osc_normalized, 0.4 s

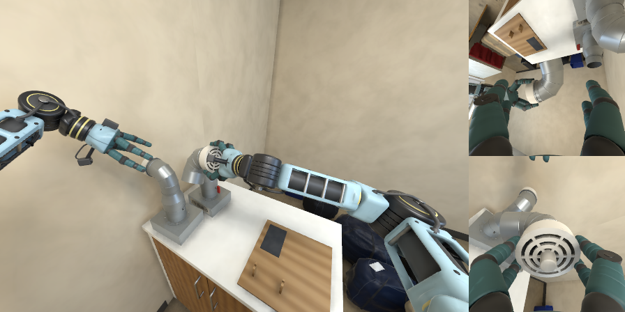R 601 -85 480, 88 39 -29, 43 -35 83, 76, tips 19 -45 130, 19 48 132, -19 47 132, -19 -45 132. L 619 123 519, 9 -76 -65, 97 21 -11, 112, tips 19 66 131, 19 -66 131, -19 -66 131, -19 66 131. Base. Head -16 28. Camera 143 -25 743, 84 -24 -48, -27 -96 0

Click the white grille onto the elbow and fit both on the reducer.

[0.000, 0.000, 0.000, 0.000, 0.000, 0.000, -0.10, 0.000, 0.000, 0.000, 0.000, 0.000, 0.000, 0.000, 0.000, 0.000, 0.000, 0.000, 0.000, 0.000, 0.000, 0.000, 0.000, 0.000, 0.000, -1.00, 0.000, 0.000, 0.000, 0.000, 0.000, 0.000, 0.000, 0.000, 0.000, 0.000, 0.000, 0.000, -0.018, -0.080, 0.118, 0.000, 0.000]
